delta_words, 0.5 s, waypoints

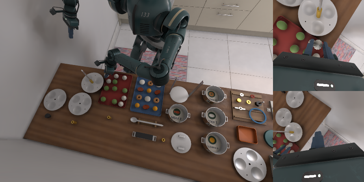R -462 587 632, -39 86 -32, -61 2 80, 0. L -260 747 437, -48 87 -8, -16 1 99, 32. Base. Camera 833, -5 93 37, 100 6 0

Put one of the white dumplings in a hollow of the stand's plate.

R right 0 L left 52 up 19 near 100 tipaway 1 cw 28 close 1 B500500500
